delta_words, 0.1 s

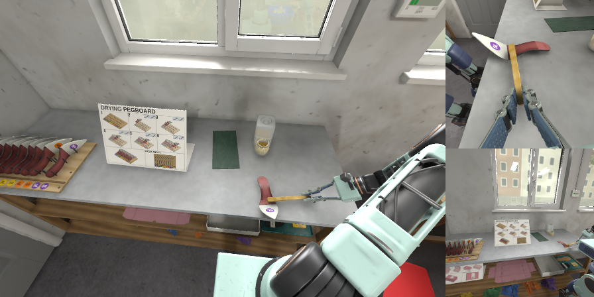R 366 730 361, -76 64 8, -7 -20 98, 13. Base. Head 6 49. Camera 762, 0 75 66, 100 0 0

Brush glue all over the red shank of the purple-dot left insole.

R left 38 up 3 near 5 tipaway 1 ccw 1 close 4 B500500500 E499500
